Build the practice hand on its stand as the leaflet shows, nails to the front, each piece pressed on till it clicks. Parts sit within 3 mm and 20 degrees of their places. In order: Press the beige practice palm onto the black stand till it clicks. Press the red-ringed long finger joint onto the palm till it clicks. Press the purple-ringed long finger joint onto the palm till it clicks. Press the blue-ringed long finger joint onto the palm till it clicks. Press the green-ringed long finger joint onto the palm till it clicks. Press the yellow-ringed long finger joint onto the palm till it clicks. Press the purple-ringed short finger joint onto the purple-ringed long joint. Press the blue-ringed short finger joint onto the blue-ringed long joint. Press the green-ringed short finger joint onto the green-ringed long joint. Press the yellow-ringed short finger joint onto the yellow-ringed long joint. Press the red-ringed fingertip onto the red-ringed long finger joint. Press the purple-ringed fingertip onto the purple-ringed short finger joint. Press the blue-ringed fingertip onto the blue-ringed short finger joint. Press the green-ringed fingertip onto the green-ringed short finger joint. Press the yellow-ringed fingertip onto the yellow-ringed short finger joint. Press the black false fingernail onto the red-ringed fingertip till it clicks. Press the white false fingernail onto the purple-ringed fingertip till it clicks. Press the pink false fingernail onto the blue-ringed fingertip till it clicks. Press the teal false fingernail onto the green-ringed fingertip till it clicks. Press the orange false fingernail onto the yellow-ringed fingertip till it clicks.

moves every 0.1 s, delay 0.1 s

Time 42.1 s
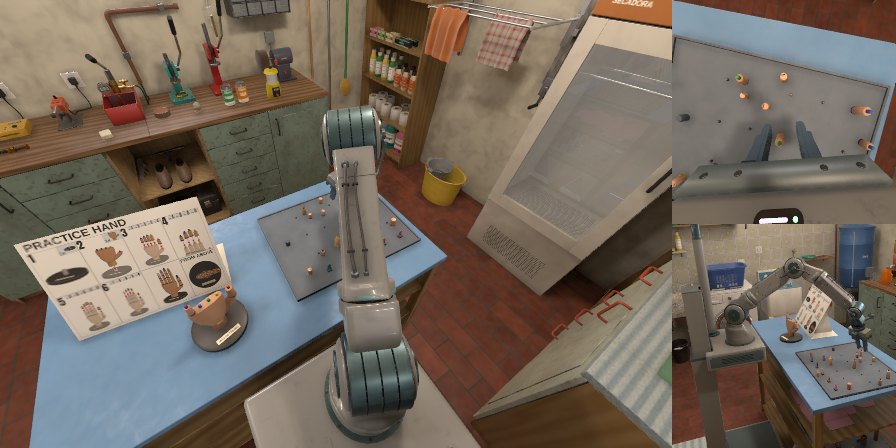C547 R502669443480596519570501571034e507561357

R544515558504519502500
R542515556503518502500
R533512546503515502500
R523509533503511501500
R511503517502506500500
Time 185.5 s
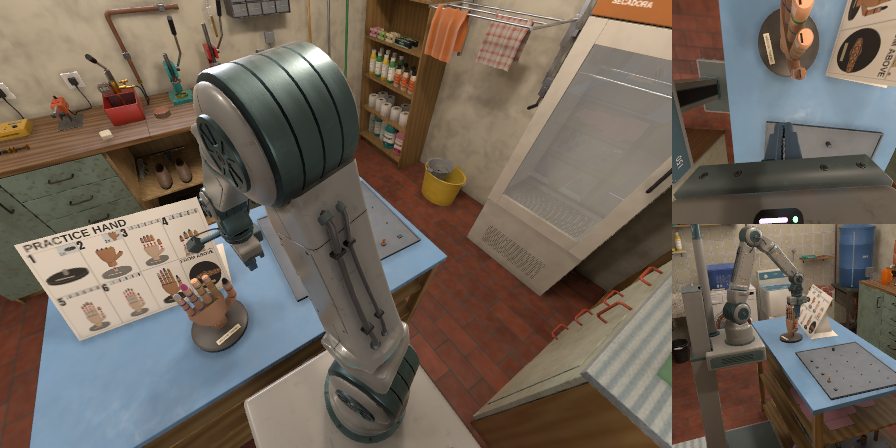C547 R444644344500600500434500575002e489525299

R448463470500494500500e494500485
R451465472500495500500
R461475477499496500500
R474487485499497500500
R487496493
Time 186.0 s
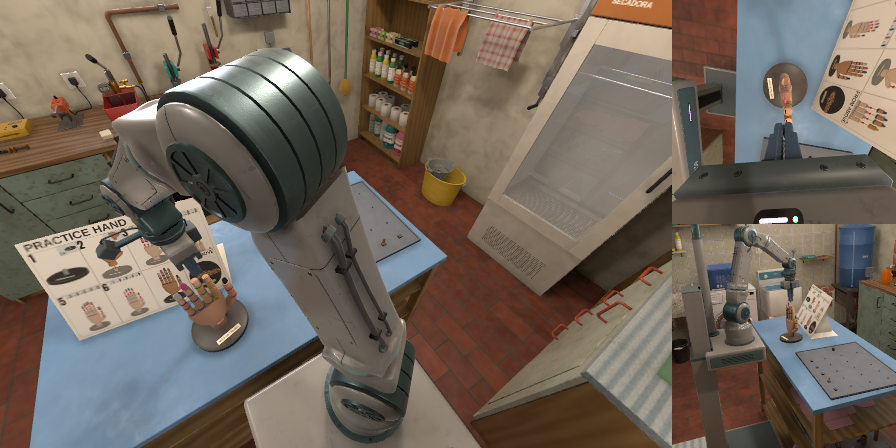C547 R420628331500600500428500569002e487525292

hold
hold
hold
hold
hold
hold
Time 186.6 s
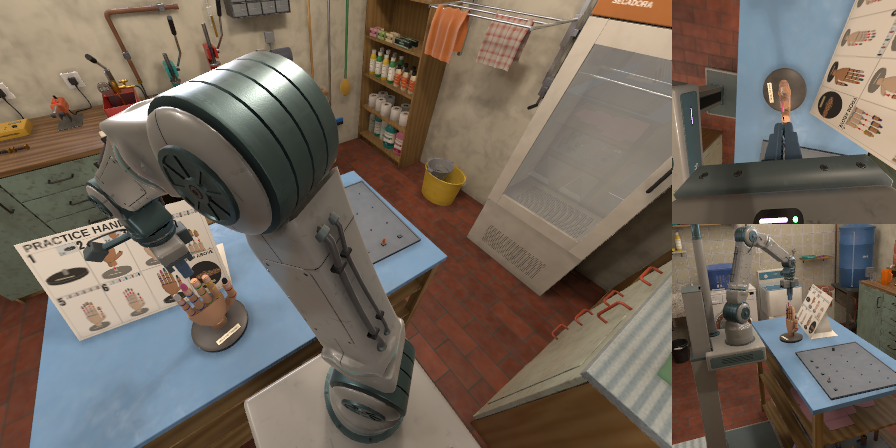C547 R418628329500600500427500569002e486525292

R500505501
R500510501
R500512501
R500511500
R500509500
R500508500
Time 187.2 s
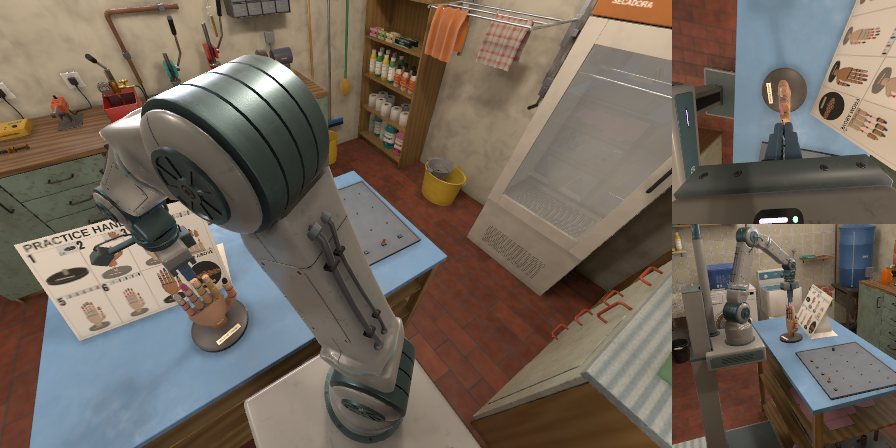C547 R418632330500600500427501569002e484526293

R500506500
R501506500
hold
hold
hold
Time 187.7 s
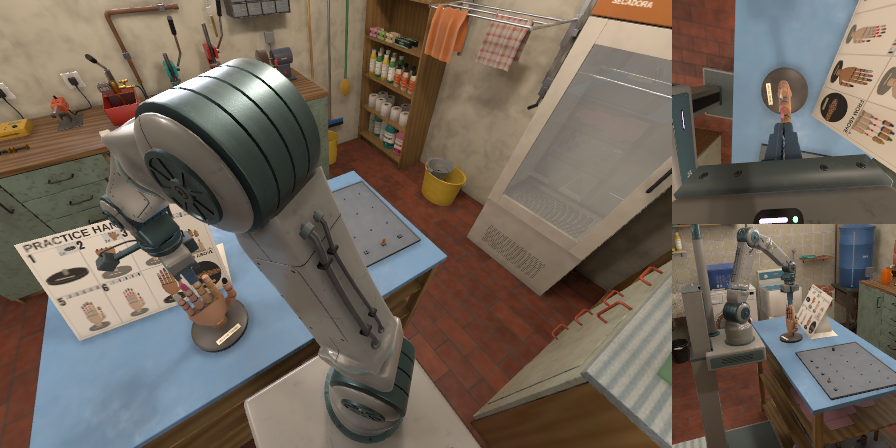C547 R418635330500600500427500569002e482527293

R500503500
R500506500
R500508500
R500509500
hold
